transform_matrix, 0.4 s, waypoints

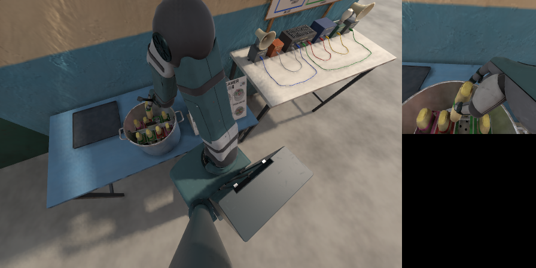R 526 107 281, 28 53 -80, 85 -52 -5, 25, tips 16 19 124, 15 73 125, 6 45 65. Base. Head -36 66. Camera -11 138 890, 33 -24 -91, -59 -81 0
matrix: 0.444 0.851 0.280 0.526 0.666 -0.522 0.533 0.107 0.600 -0.050 -0.799 0.281; gripper: 0.025; thumb: 0.016 0.019 0.124; index: 0.015 0.073 0.125; middle: 0.006 0.045 0.065
base: 0.000 0.000 0.000
head: -0.629 1.150

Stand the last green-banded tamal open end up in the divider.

matrix: 0.280 0.959 0.048 0.526 0.899 -0.280 0.337 0.107 0.337 -0.051 -0.940 0.256; gripper: 0.011; thumb: 0.017 0.025 0.123; index: 0.016 0.068 0.124; middle: 0.007 0.045 0.065
head: -0.628 1.150
